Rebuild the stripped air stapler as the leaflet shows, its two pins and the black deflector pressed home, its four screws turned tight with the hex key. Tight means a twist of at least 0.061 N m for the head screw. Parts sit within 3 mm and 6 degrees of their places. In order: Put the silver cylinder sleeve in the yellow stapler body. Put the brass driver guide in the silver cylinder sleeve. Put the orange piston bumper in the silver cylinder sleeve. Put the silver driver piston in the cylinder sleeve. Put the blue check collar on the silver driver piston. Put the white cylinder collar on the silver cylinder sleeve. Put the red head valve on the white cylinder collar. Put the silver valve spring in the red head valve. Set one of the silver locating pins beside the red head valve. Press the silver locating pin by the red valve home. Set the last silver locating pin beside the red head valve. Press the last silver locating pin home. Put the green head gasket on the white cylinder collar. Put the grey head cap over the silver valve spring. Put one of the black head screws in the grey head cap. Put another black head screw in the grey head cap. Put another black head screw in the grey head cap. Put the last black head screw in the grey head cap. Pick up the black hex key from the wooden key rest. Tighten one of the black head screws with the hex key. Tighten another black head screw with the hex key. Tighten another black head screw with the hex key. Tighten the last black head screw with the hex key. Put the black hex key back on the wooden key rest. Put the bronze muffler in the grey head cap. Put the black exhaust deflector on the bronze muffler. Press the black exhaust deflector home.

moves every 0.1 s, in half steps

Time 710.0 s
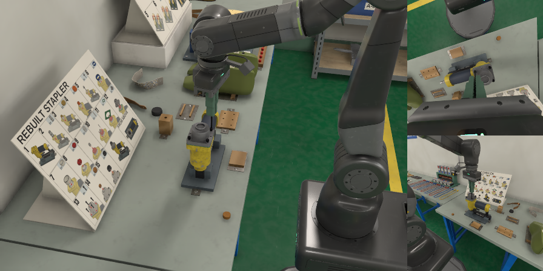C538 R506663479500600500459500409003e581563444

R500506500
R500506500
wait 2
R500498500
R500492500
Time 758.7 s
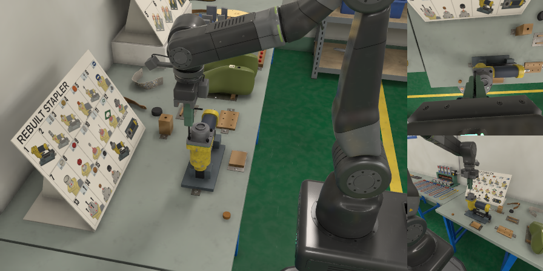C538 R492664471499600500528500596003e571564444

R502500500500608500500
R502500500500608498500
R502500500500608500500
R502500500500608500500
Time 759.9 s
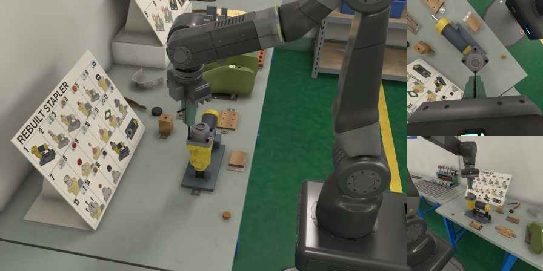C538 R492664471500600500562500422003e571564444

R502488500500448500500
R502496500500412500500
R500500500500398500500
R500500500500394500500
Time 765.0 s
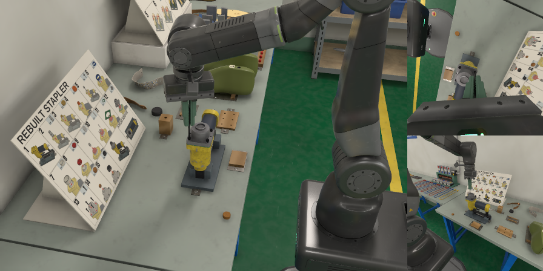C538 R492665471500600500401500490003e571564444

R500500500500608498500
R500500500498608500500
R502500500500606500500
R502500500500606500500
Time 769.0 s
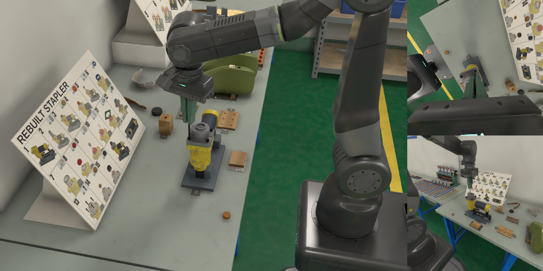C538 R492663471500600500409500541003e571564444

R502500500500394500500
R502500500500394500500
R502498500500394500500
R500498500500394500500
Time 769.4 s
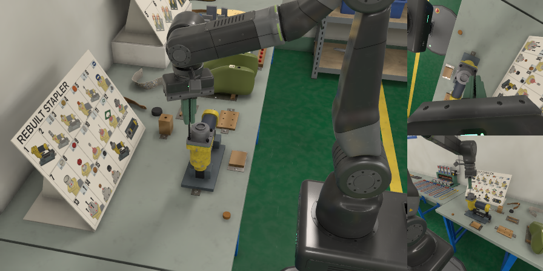C538 R492663471500600500407500462003e571564444

R500500500500394500500
R502500500500394500500
R502500500500402500500
R502502500500440500500
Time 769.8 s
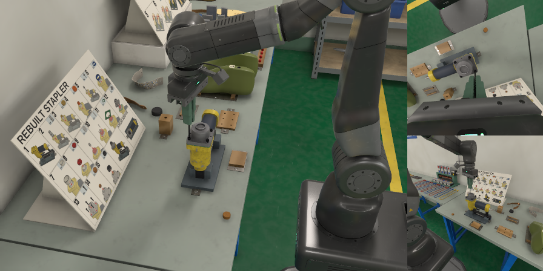C538 R492663471500600500461500408003e571564444

R502504500498478500500
R502506500
R500506500
hold
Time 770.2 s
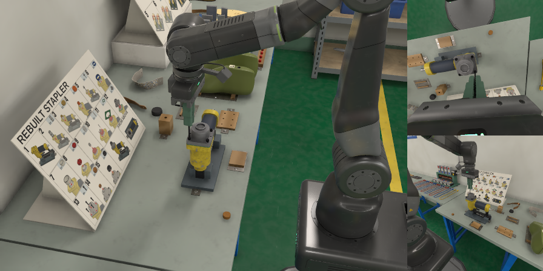C538 R492664471500600499471499404003e571564444

R502502500
R502500500
hold
R502500500500508500500
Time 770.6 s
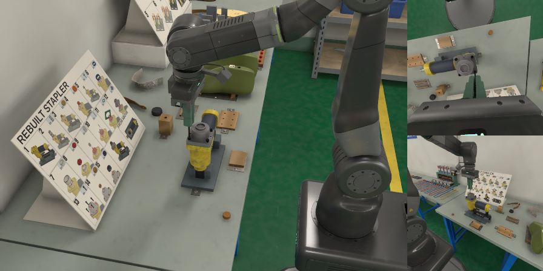C538 R492665471500600500470500404003e570564444

R502500500500546500500
R502500500500586500500
R502500500500604500500
R502500500500608500500
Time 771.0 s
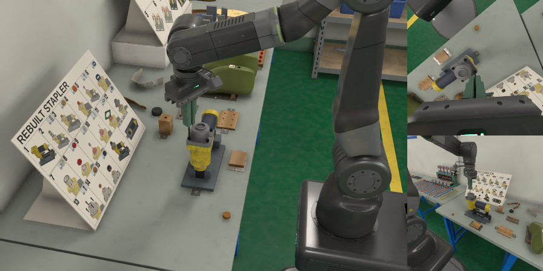C538 R492665471499600500425499434003e571564444

R502500500500608498500
R500500500500606498500
R502500500500606500500
R502500500500608500500
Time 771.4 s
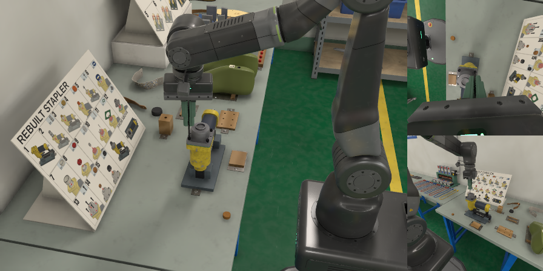C538 R492665471500600500400500510003e571564444

R502500500500608500500
R500500500500608500500
R502500500500608500500
R502500500500608500500
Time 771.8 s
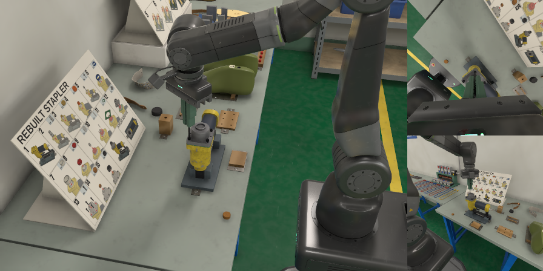C538 R492665471500600500440500580003e571564444

R502500500500608500500
R502500500498606500500
R502500500498606500500
R500500500500608500500
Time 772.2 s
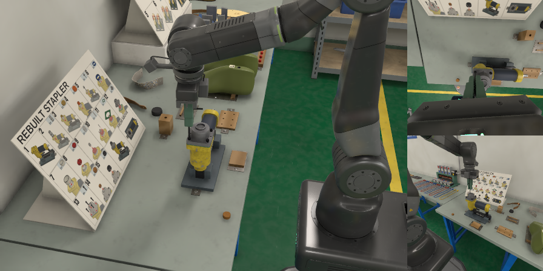C538 R492665471499600500507500600003e571564444

R500500500500608498500
R502500500500608500500
R502500500500608500500
R502500500500608500500
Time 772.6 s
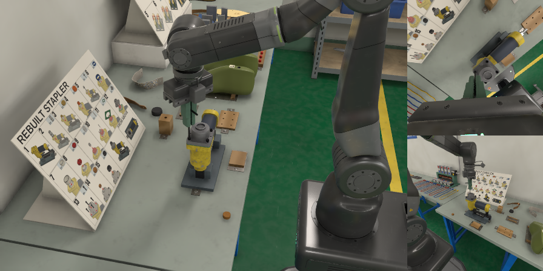C538 R492665471500600500584500554003e570564444

R502500500500608500500
R502500500500606500500
R502500500500606500500
R502500500500608500500
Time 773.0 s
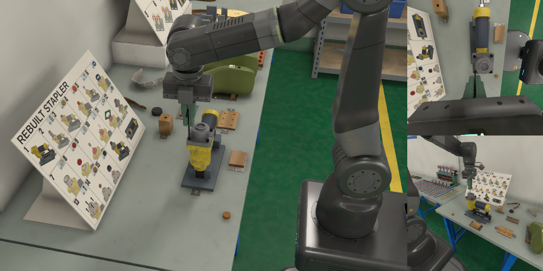C538 R492665471500600500597500475003e570564444

R502500500500608500500
R502498500500598500500
R502492500500554500500
R502486500500502500500
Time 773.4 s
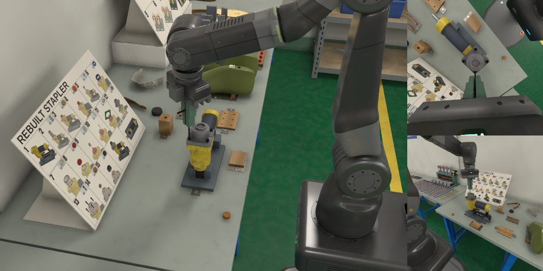C538 R492664471500600500562500421003e571564444

R502490500500448500500
R500496500500410500500
R500500500500396500500
R502500500500396500500
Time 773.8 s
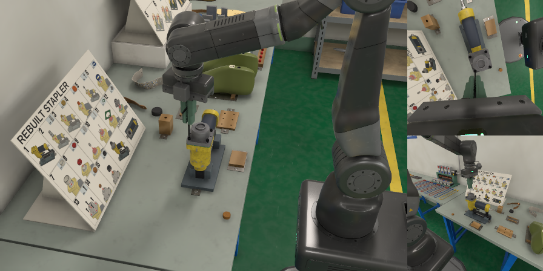C538 R492663471500600500595500467003e571564444

R502500502500396500500
R502498502500394500500
R500498500500394500500
R500500498500394500500
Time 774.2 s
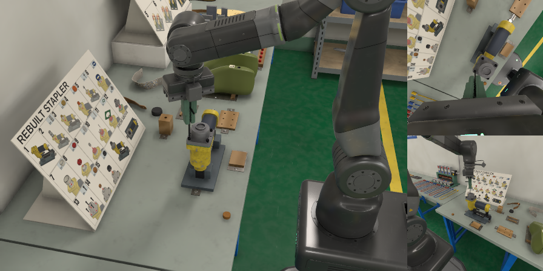C538 R492663471500600500593500536003e571564444

R502500500500394500500
R502500500500394500500
R502498500500394500500
R500498500500394500500
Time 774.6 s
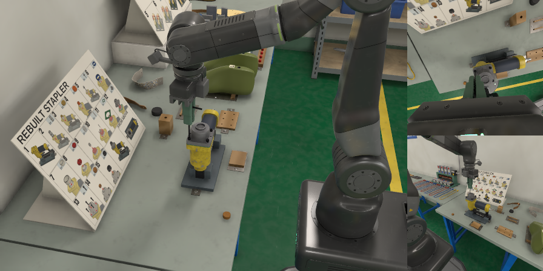C538 R492663471500600500538500593003e571564444

R500500500500394500500
R502500500500394500500
R502500500500394500500
R502500500500394502500
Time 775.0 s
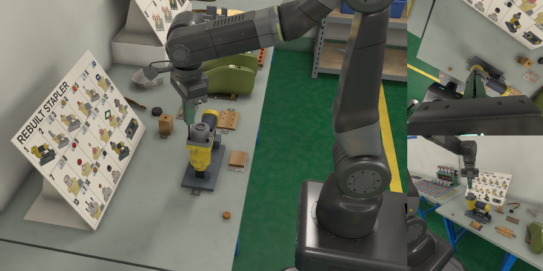C538 R492663471500600500458500591003e571564444

R500500500500394502500
R502498500502394500500
R502498500502394500500
R502498500500394500500
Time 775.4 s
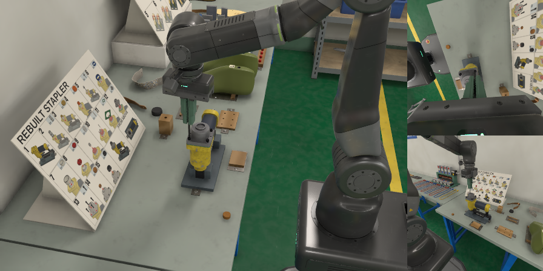C538 R492663471500600500403500523003e571564444

R500500500500394500500
R500500500500394500500
R502500500500394500500
R502498500500394500500
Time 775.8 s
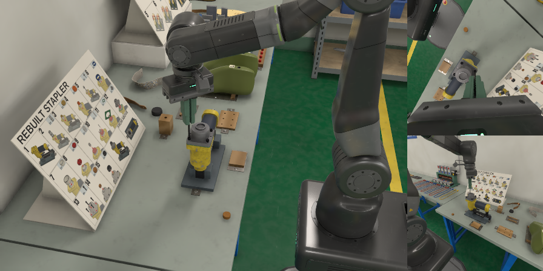C538 R492663471500600500417500445003e571564444

R502498500500394500500
R500500500500400500500
R500502500500438500500
R502504500
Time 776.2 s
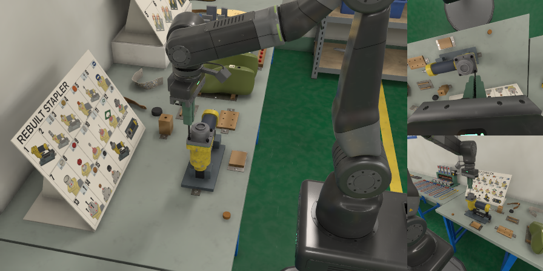C538 R492664471500600500469500405003e571564444

R502506500
R502508500
R502504500500500500500
hold
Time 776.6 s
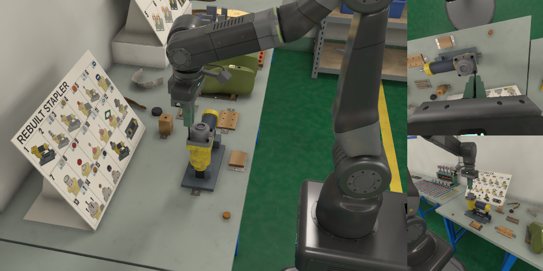C538 R492665471500600500470500405003e570564444

hold
R502500500500544500500
R502500500500590500500
R502500500500606500500
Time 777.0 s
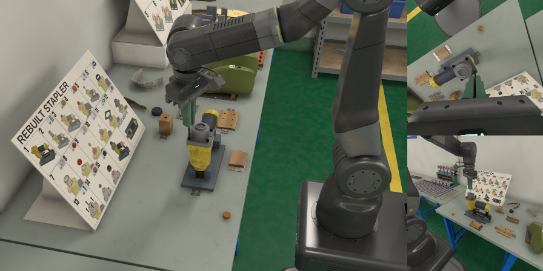C538 R492665471500600500432500426003e570564444

R502500500500608500500
R502500500500608500500
R502500500500608500500
R502500500500608500500
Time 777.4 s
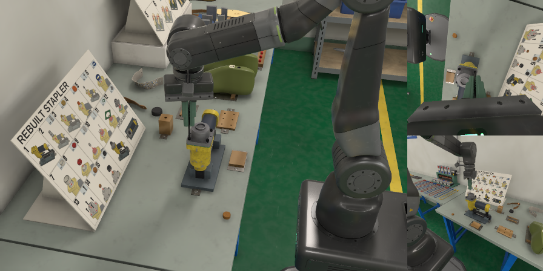C538 R492665471500600500401500490003e571564444

R502500500500608500500
R502500500498606500500
R502500500498606500500
R502500500500608498500
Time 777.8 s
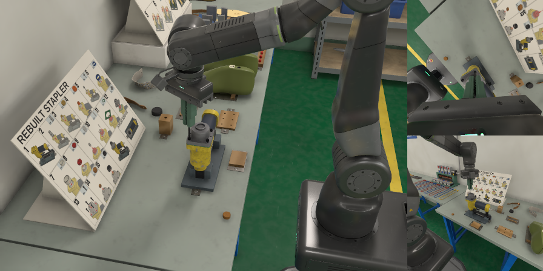C538 R492665471500600500432500573003e571564444

R500500500500608498500
R502500500500608500500
R502500500500608500500
R502500500500608500500
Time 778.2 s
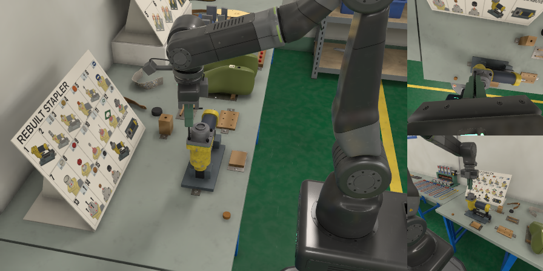C538 R492665471500600500508500600003e570564444

R502500500500608500500
R502500500500606500500
R502500500500606500500
R502500500500608500500
